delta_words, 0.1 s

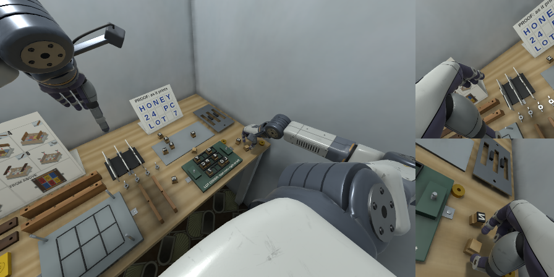R 196 596 515, 0 100 0, -45 0 89, 22, tips 15 21 124, 15 72 126, 6 43 74, -10 40 66, -21 39 59. L -270 246 307, 0 100 0, 65 0 -76, 96, tips 15 12 123, 21 -106 124, 4 -106 125, -13 -107 122, -28 -104 102. Camera 1490, 0 74 68, 100 0 0

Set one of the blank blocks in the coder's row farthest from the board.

R down 11 tipaway 0 close 8t500505500i500494500m500500500r500500500l500500500 L right 0
